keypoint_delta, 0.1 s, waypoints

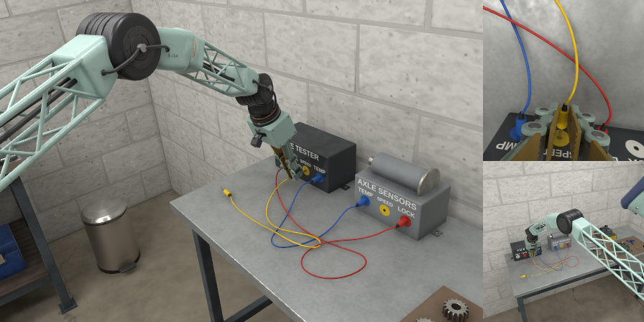R 87 719 1225, 29 93 21, -59 0 81, 14. Base. Camera 786, -5 47 88, 99 11 0

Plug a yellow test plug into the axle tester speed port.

R523499515493500515509500492 B501500500
